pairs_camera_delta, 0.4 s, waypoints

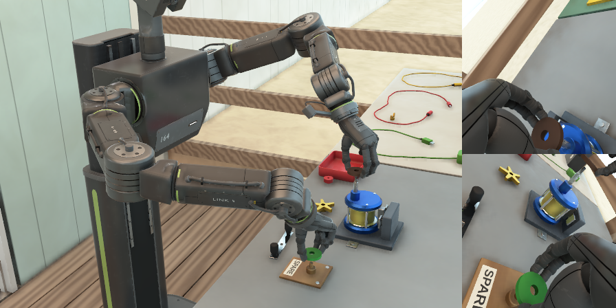R 164 198 1189, 3 92 40, 74 -29 61, 33, tips 12 16 104, 20 62 105, 5 61 105, -9 35 48, -18 35 44. L 280 34 1296, 3 92 40, -65 -29 70, 32, tips 13 -16 105, 20 -61 105, 6 -62 105, -8 -34 51, -18 -33 46. Base. Camera 720, -3 -92 -40

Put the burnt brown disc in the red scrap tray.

R: position x=+3 y=-6 z=+2 grip=-15 thumb thumb_x=+0 thumb_y=+9 thumb_z=-2 index index_x=+0 index_y=-5 index_z=-1 middle middle_x=+0 middle_y=-4 middle_z=-1 ring ring_x=+0 ring_y=+0 ring_z=+0 little little_x=+1 little_y=-1 little_z=+0 | L: position x=+1 y=-9 z=+3 rotation rx=+0.0 ry=-0.1 rz=+0.0 grip=-15 thumb thumb_x=+1 thumb_y=-11 thumb_z=-2 index index_x=-1 index_y=+6 index_z=-1 middle middle_x=+0 middle_y=+6 middle_z=-2 ring ring_x=-1 ring_y=+0 ring_z=-2 little little_x=+0 little_y=+0 little_z=-2 | base forward=+0 left=+0 turn_left=+0.0
